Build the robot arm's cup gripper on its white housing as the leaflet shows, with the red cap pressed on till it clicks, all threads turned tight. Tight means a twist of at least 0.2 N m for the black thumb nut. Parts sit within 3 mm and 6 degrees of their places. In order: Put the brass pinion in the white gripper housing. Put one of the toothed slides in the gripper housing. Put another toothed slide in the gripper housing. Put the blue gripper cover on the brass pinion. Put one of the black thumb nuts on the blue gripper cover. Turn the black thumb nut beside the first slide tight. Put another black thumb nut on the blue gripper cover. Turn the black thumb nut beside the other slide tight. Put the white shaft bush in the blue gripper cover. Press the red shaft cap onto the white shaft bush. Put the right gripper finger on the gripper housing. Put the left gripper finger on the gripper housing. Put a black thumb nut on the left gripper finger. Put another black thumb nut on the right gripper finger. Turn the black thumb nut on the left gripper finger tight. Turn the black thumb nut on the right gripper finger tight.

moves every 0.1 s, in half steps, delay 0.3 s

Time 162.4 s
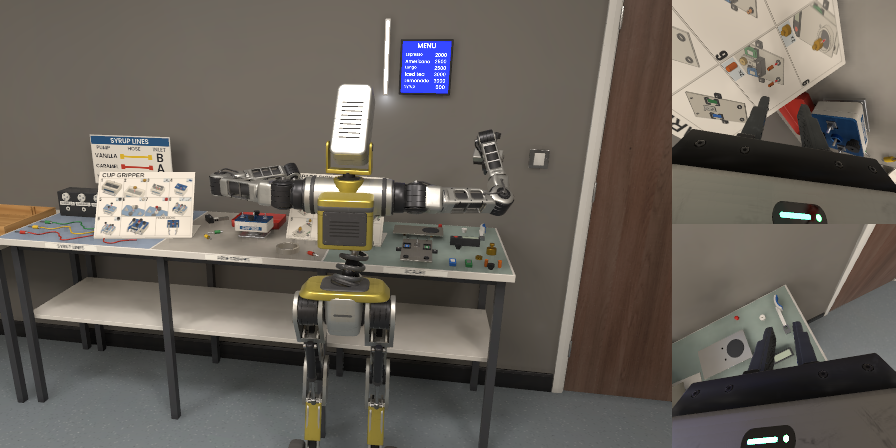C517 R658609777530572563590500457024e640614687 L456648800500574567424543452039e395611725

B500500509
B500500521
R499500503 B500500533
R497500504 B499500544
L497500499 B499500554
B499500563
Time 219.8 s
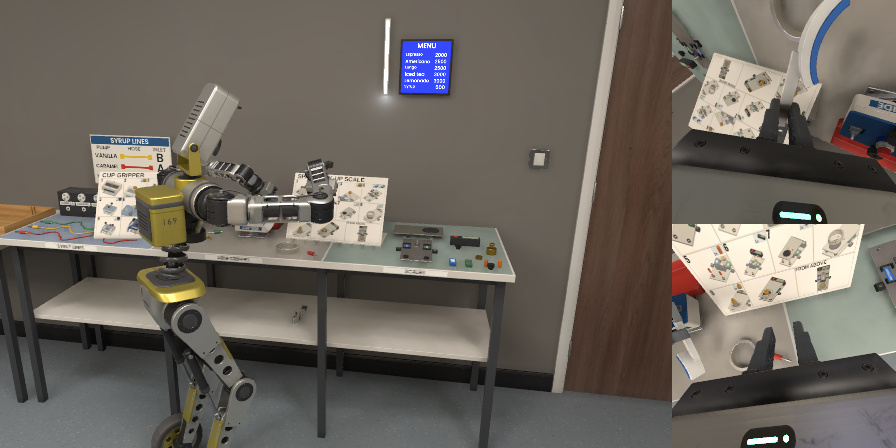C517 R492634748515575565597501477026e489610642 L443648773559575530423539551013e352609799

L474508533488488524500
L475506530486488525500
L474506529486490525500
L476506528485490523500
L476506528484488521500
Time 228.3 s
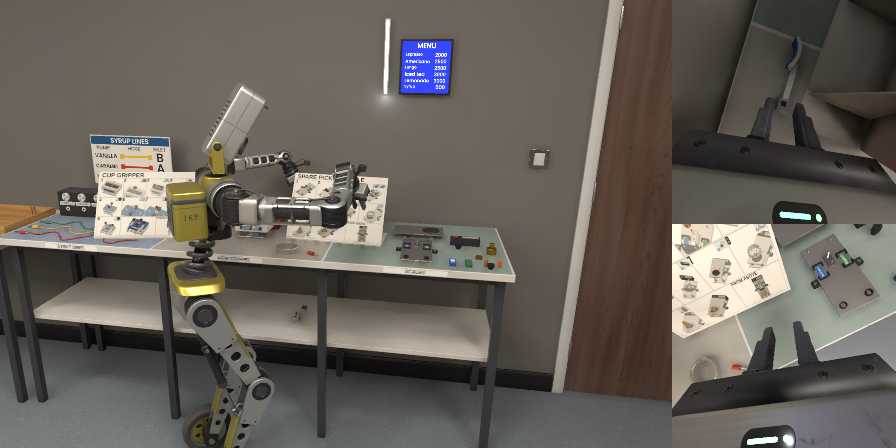C517 R524634732528575560590501457026e499610630 L467655853550586497493500400026e380611814

L512524492500502500508
L523548484500506500500
L530566480500508500500
L529570483500510500500
L521566485
L512554492500504500500
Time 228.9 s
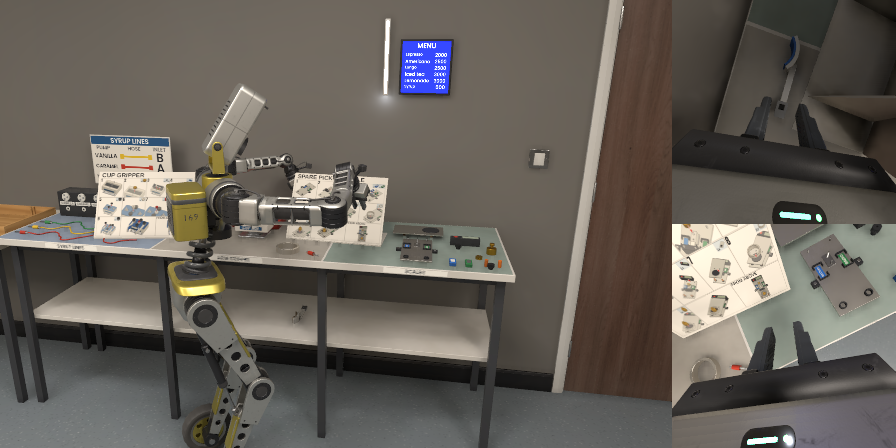C517 R524634732528575560590501457026e499610630 L470660851550586495491500400034e382613814

L504530498
L500510500
hold
hold
L512510501
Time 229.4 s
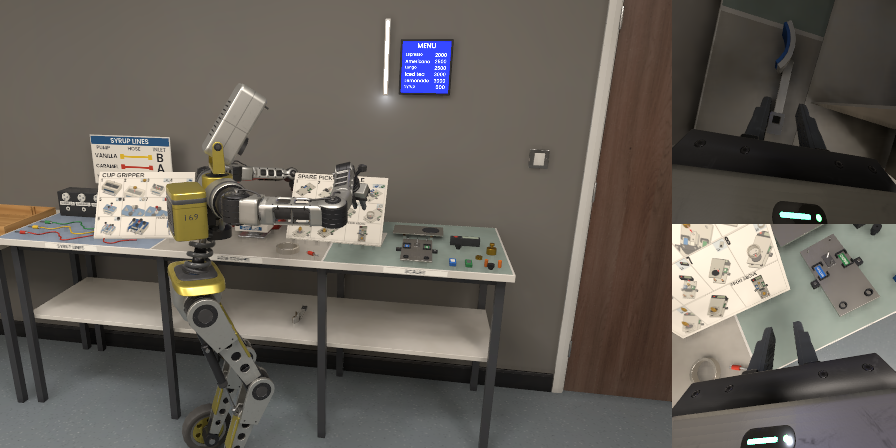C517 R524634732528575560590501457026e499610630 L475675848550586493485500401034e387618813

L524520499501502502500
L526528498501504502500
L518530500
L509526500
L504522498
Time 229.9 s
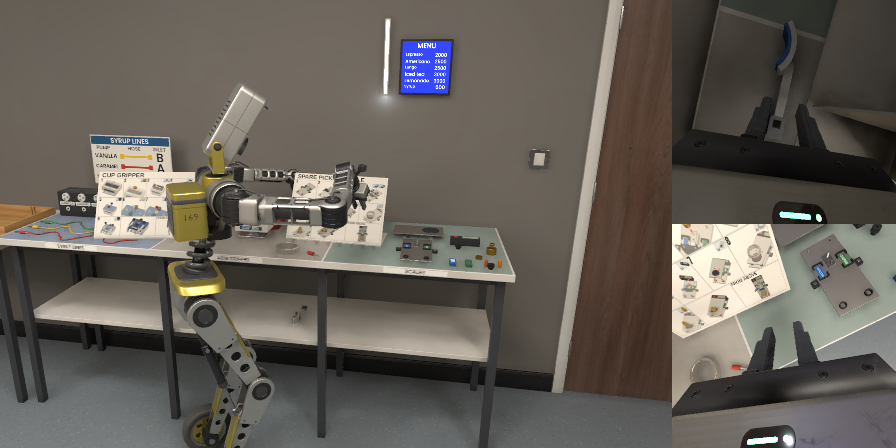C517 R524634732528575560590501457026e499610630 L477677848549587492485500401034e390619813

L500518500
L500514500
L500508500
hold
hold
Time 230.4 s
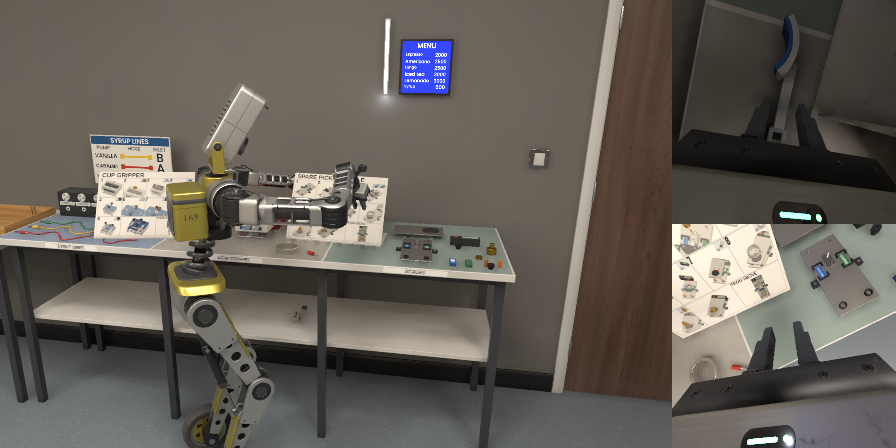C517 R524634732528575560590501457026e499610630 L480684848549587492484500401034e395622812

L500500500500500500466
hold
hold
hold
hold
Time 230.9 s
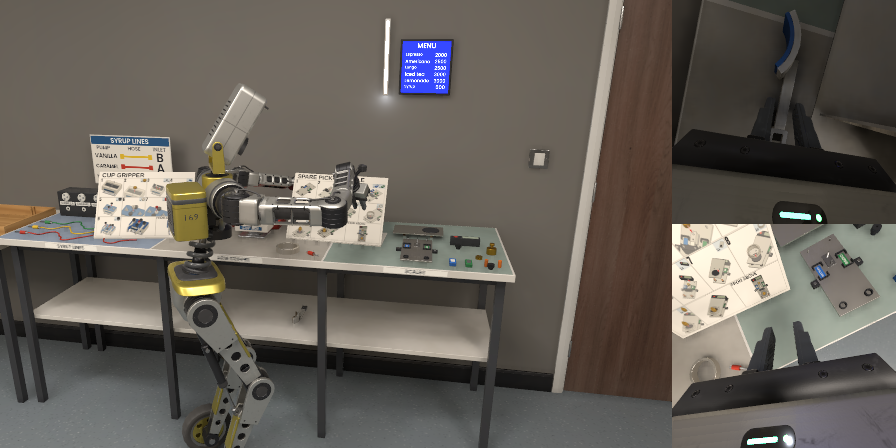C517 R524634732528575560590501457026e499610630 L480685848549587492484500401013e395623811

hold
L500474500
L500446500500502500500
L500420500
L500404500500504500500
L500394500500506500500
L500392500500506500500
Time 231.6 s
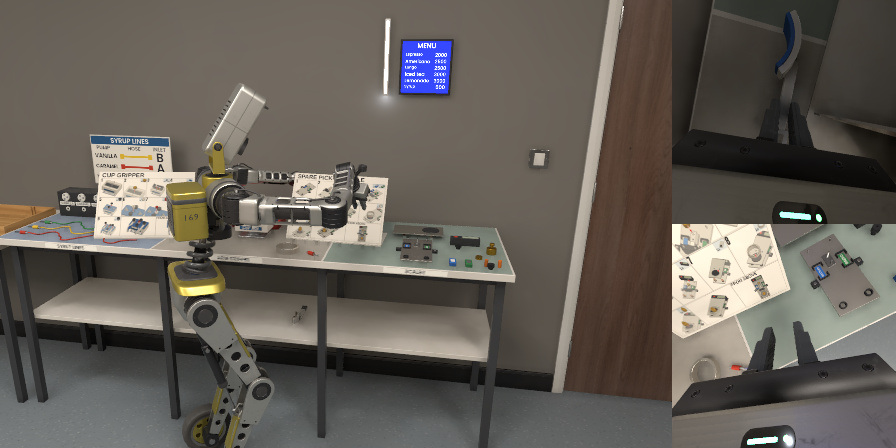C517 R524634732528575560590501457026e499610630 L480678848549587492483500401013e394621812

L499392498498508501500
L499392498498508501500
L500394496500508500500
L499394494500508500500
L496394487500510500500e517446489
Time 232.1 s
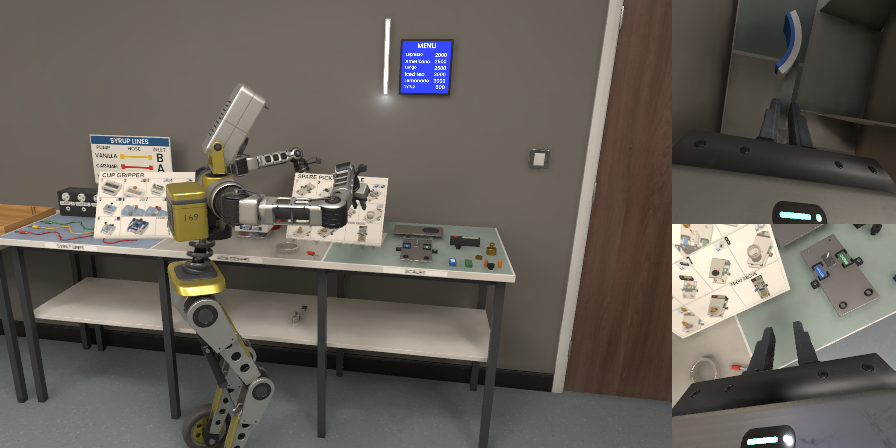C517 R524634732528575560590501457026e499610630 L479649848548587489477500403013e394611813

L490398476500510500500e506450490
L481406458500510500500
L473420442500510500500
L466442423500510500500
L461468410500510500500
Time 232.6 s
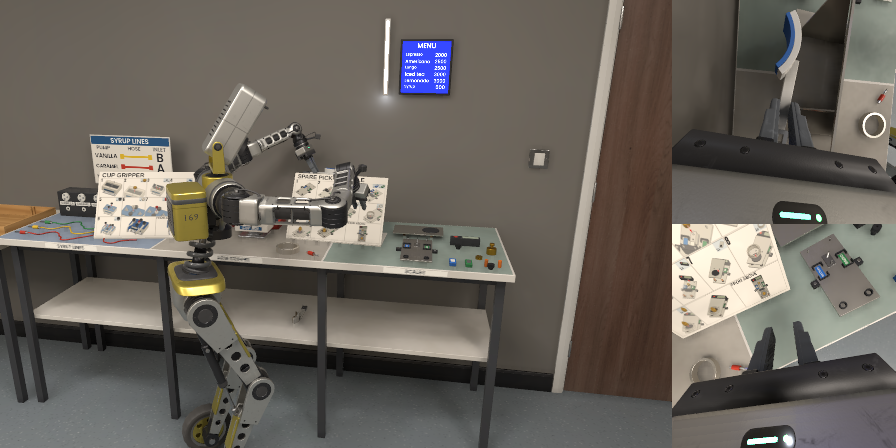C517 R524634732528575560590501457026e499610630 L478621844547587485470500405013e398598811

L462492403500510500500
L467510398497510499500
L478530399497508499500
L491542402498508501500
L504556406498508501500
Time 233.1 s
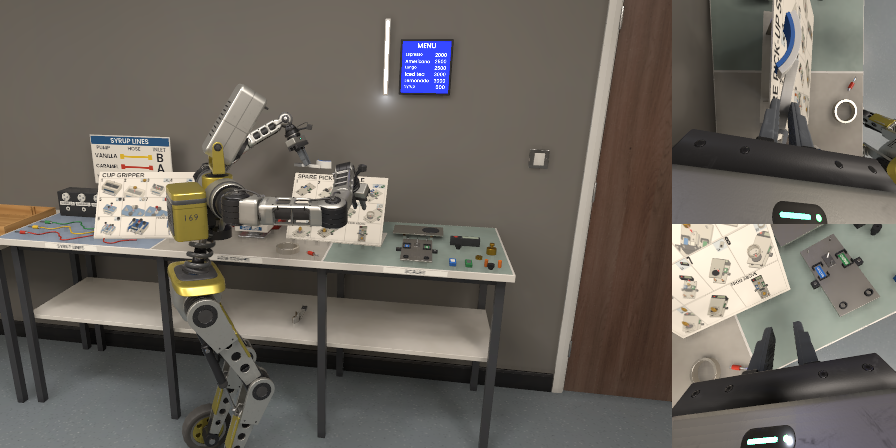C517 R524634732528575560590501457026e499610630 L469611821546587482461501408013e385597813

L514562412498508501500
L520564428498506501500
L520558443e507506501
L514534466
L505510488499502498500
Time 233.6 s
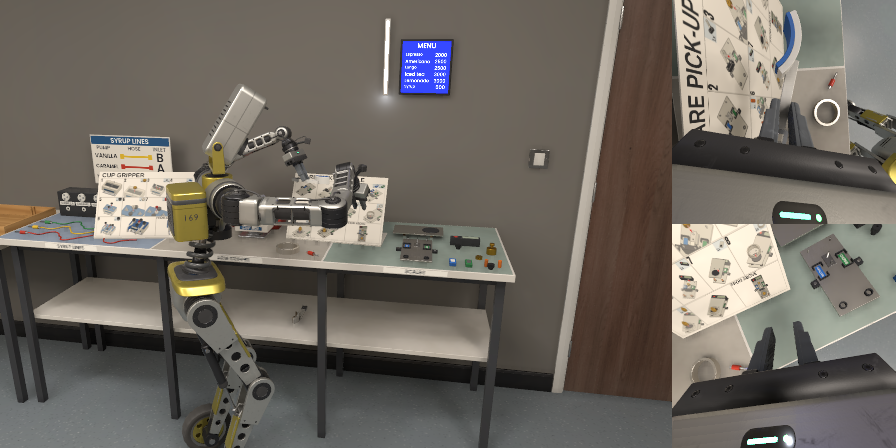C517 R524634732528575560590501457026e499610630 L469624796544587478455500411013e378602814

hold
hold
B499500500
B493500499
B481500497
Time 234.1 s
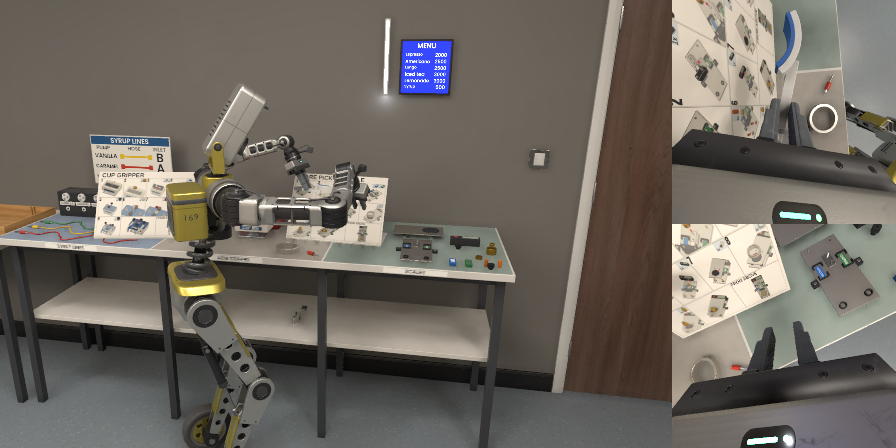C517 R524634732528575560590501457026e499610630 L472630790544587477454500411013e379603814

B468500495
B456500493
L496496497 B447500491
B441501490
B437501489
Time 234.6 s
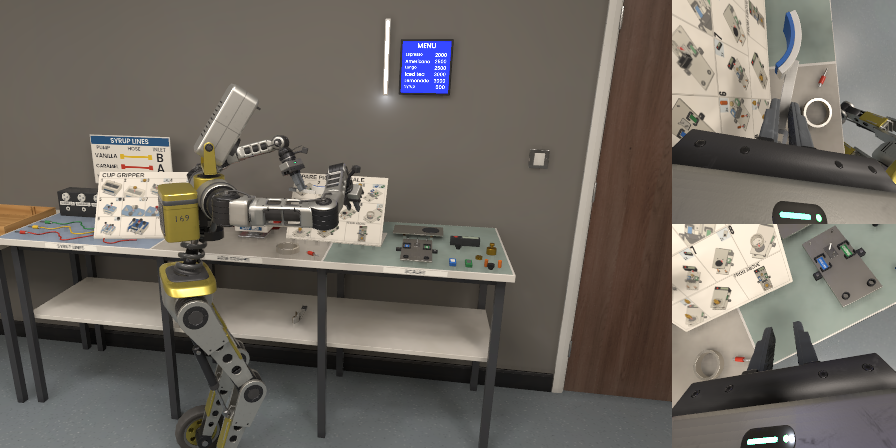C517 R516634727529575560590501456026e492610626 L464630786544587476453500412013e374603811

B437501489
B440500490
B447500491
B455500493
B466501494
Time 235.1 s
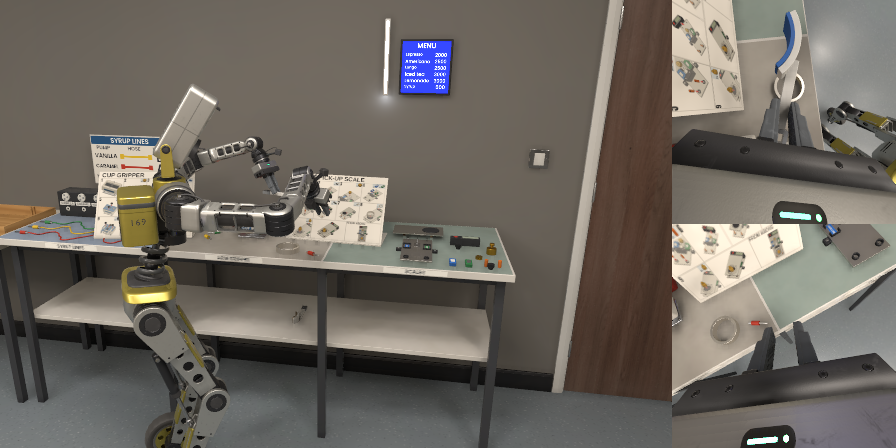C517 R487634709531575559588501453026e461610609 L438630769543587475449500414013e349603799

B479501496
B492500498
hold
hold
hold
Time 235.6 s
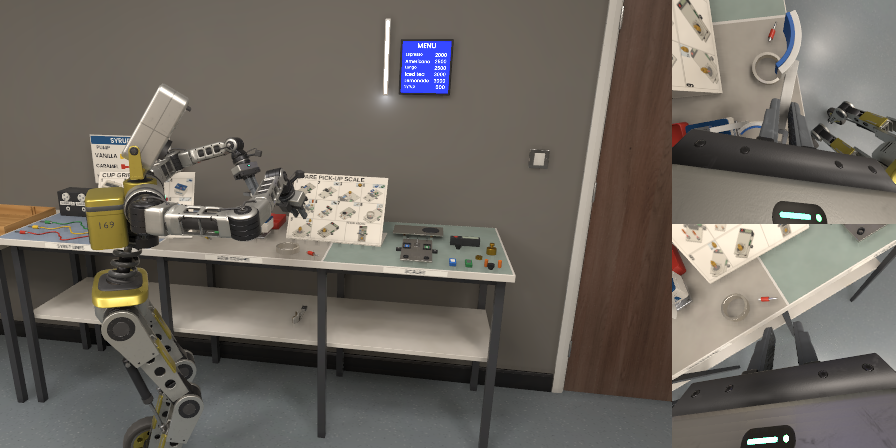C517 R470634699533575558587500451026e438610599 L422630761543587474447500415013e332603791

hold
hold
hold
L486514525500514500500
L469528549500530500500
L457536566500546500500
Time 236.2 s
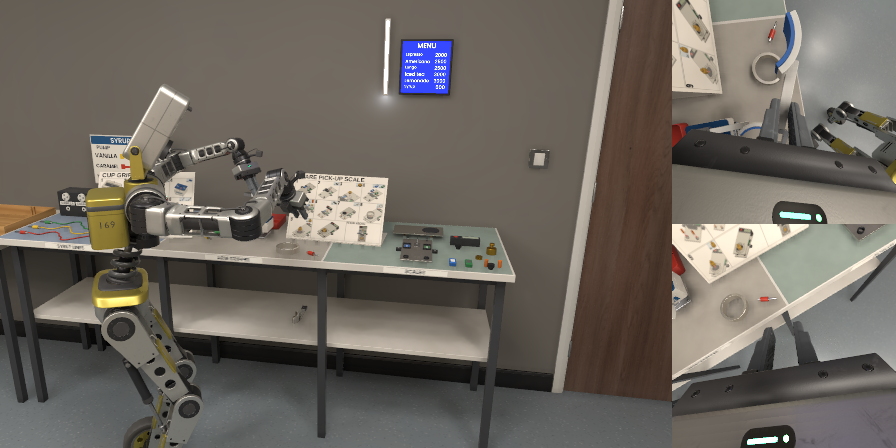C517 R471634699532575558587501451026e439610599 L423630761542587474447500415013e332603791

L456538569500558500500
L457538566500562500500
L456536564500564500500
L456534564502564499500
L458534564502564499500
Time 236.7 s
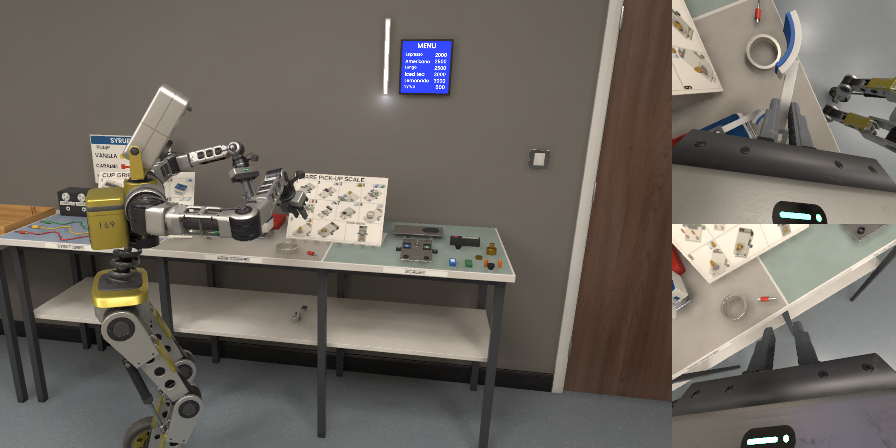C517 R471634699532575558587501451026e438610598 L414637773532587462423500436013e327607791

L457536566503562501500
L458540568503560501500
L463540559503548501500
L472540543501534502500
L485538523500520500500
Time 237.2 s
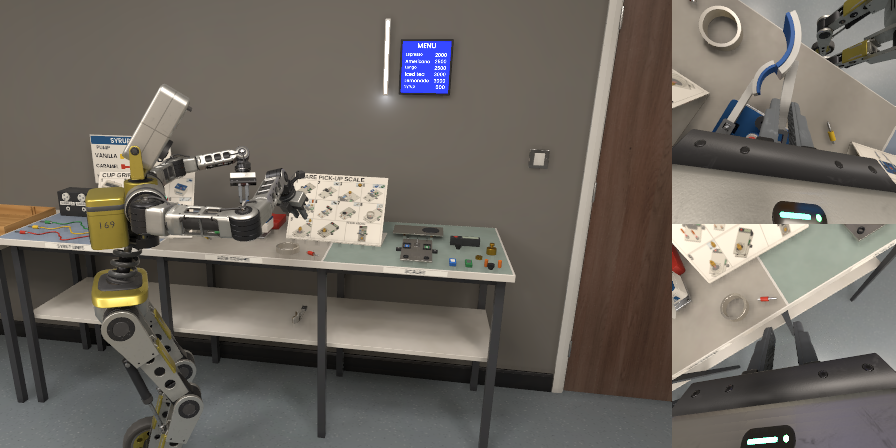C517 R471634699532575558587501451026e438610598 L402647791506587450401500489013e333609791

L494532510502510499500e504502500
L499518503
L500506500
hold
hold
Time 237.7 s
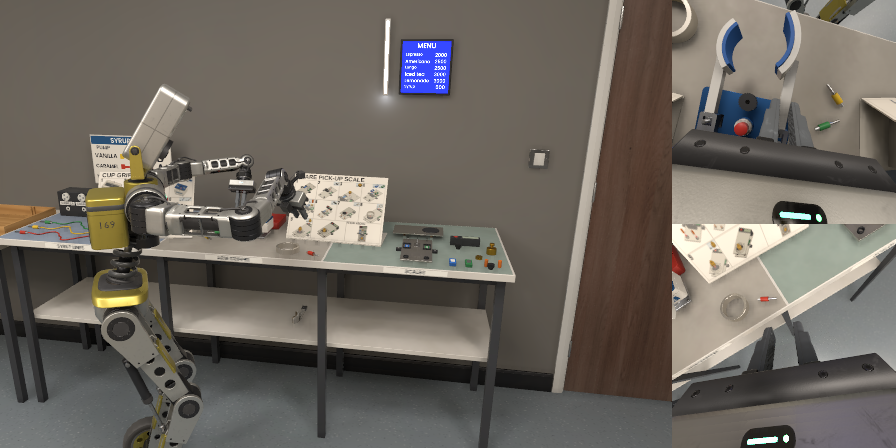C517 R471634699532575558587501451026e438610598 L396657800492587451401500517013e338611790

L499510503
L499520503
L499520503498500501500
L500512500
L500508500
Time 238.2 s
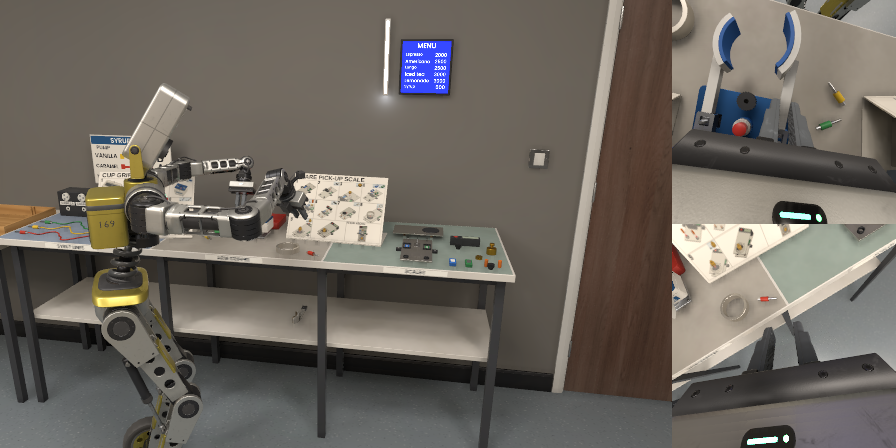C517 R471634699532575558587501451026e438610598 L396659801492587451402500517013e338611791

L500508500
L500510500
L500508500
hold
L501502502
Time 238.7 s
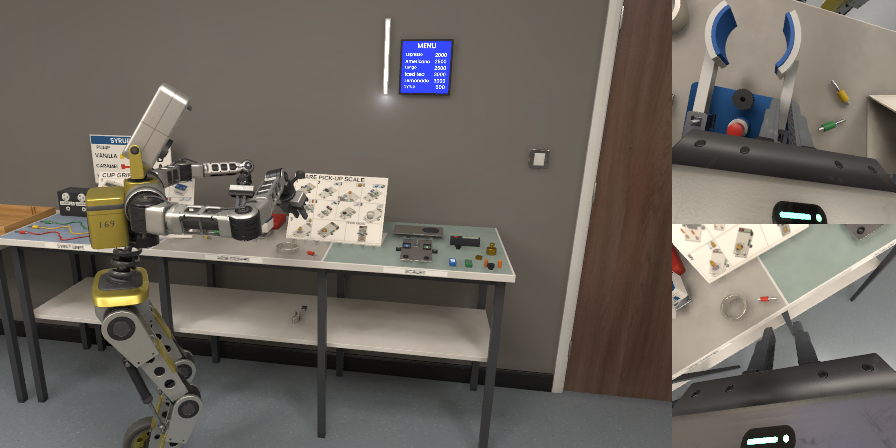C517 R471634699532575558587501451026e438610598 L396663801492587451402500517013e339613790

hold
hold
L501504502
L501506502
L499506503
L499504503
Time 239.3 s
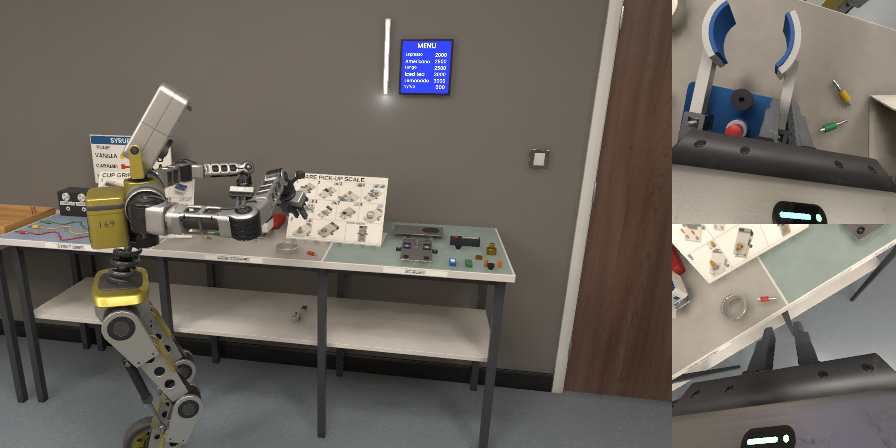C517 R471634699532575558587501451026e438610598 L396664801491586450402500517013e339613790

hold
hold
L501502502500500500513
hold
hold
hold
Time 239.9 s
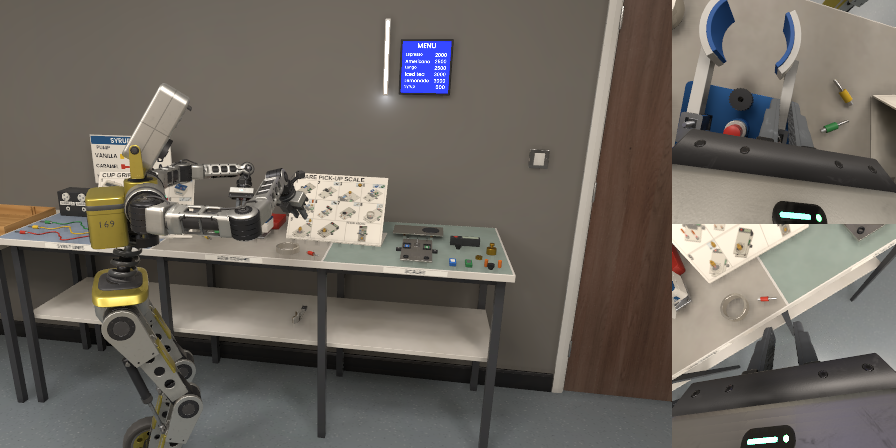C517 R471634699532575558587501451026e438610598 L396665801491586451402500517013e339614790

hold
hold
L499476498
L499448498
L500424500
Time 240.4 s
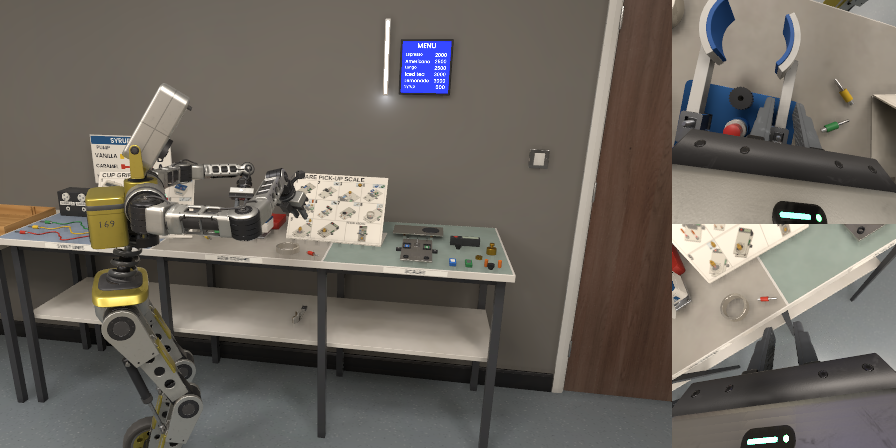C517 R471634699532575558587501451026e438610598 L396665801491586451402500517026e339614790

L500412500
L500410500e507460496
L500420500e506448495
L500450500e504464496
Le504486498
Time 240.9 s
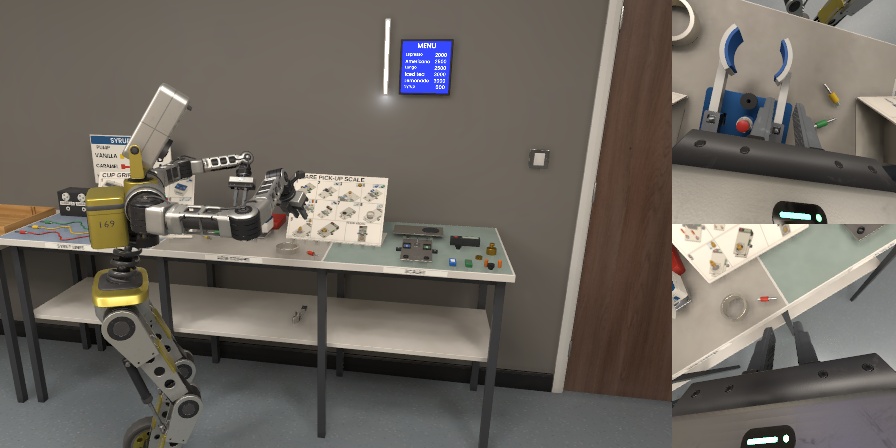C517 R471634699532575558587501451026e438610598 L396650801492587451402500517026e339609790

hold
hold
B501500500
B505500495
B512500487
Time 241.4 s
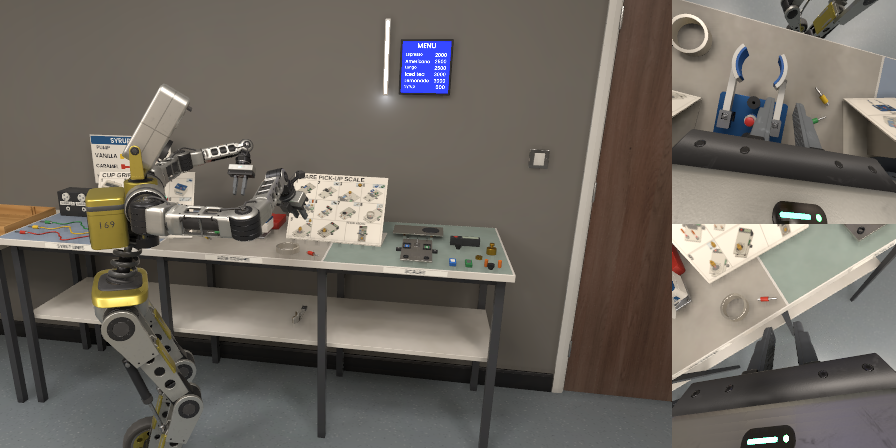C517 R471634699532575558587501451026e438610598 L396639801491586451402500517026e340602790

B520500477
R504502498 B529499468
L504500498 B537498459
B544498451
B550498444
